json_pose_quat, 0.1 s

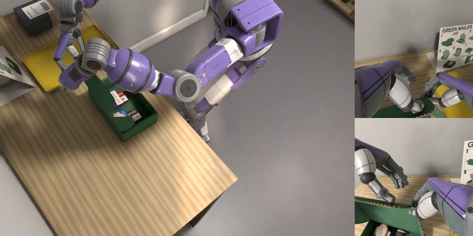R 635 25 215, -29 60 -74, 96 16 -24, 0, tips 14 41 124, 19 52 124, 3 53 125, -12 48 122. L 650 64 265, -24 -57 -79, -89 -20 41, 53, tips 16 -15 124, 21 -82 126, 4 -82 126, -13 -83 122. Base. Camera 758 765 1201, -32 -39 -87, -88 45 13
{"right": {"position": [0.635, 0.025, 0.215], "rotation": [0.333, -0.633, -0.686, -0.133], "gripper": 0.000, "thumb": [0.014, 0.041, 0.124], "index": [0.019, 0.052, 0.124], "middle": [0.003, 0.053, 0.125], "ring": [-0.012, 0.048, 0.122]}, "left": {"position": [0.650, 0.064, 0.265], "rotation": [0.319, 0.770, -0.547, 0.071], "gripper": 0.053, "thumb": [0.016, -0.015, 0.124], "index": [0.021, -0.082, 0.126], "middle": [0.004, -0.082, 0.126], "ring": [-0.013, -0.083, 0.122]}, "base": [0.000, 0.000, 0.000]}

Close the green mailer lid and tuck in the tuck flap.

{"right": {"position": [0.635, 0.025, 0.212], "rotation": [0.333, -0.634, -0.685, -0.131], "thumb": [0.021, 0.076, 0.105], "index": [0.020, 0.034, 0.115], "middle": [0.005, 0.039, 0.118]}, "left": {"position": [0.645, 0.062, 0.261], "rotation": [0.320, 0.770, -0.548, 0.070], "gripper": 0.060, "thumb": [0.014, -0.007, 0.124], "index": [0.021, -0.083, 0.126], "middle": [0.004, -0.083, 0.126]}}
